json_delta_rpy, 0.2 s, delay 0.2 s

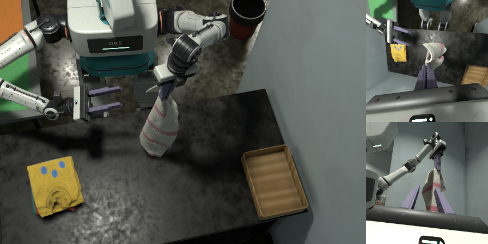R 376 -8 384, 8 92 39, 100 -6 -7, 50. L 452 142 512, 3 -21 -98, -34 92 -20, 3. Base. Camera 1182 7 1882, -41 12 -90, 13 99 7

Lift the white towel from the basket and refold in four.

{"right": {"position": {"x": 6.1, "y": 12.6, "z": -1.5}, "rotation": {"roll": 2.4, "pitch": 1.4, "yaw": 3.7}, "grip": 0.36}, "left": {"grip": 0.00}}
